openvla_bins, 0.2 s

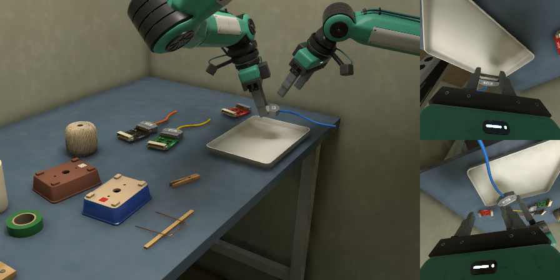R 209 -135 1184, -40 65 65, -64 30 -71, 74. L 137 -82 1185, 35 87 34, 14 -41 90, 43. Camera 493, 2 -91 -41

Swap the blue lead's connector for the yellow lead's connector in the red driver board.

128 128 128 128 128 128 171 113 143 104 128 61 104 77
